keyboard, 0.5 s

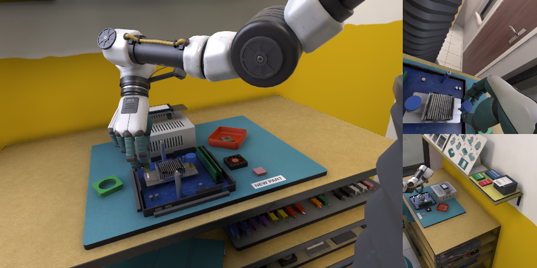R -145 272 473, 0 100 0, -7 0 -100, 17, tips 14 30 124, 24 63 126, 6 62 125, -10 43 56, -22 42 51. Base. Camera 356, -3 42 91, 100 7 0

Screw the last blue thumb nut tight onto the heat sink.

> a1 f2 w1 q15 x15
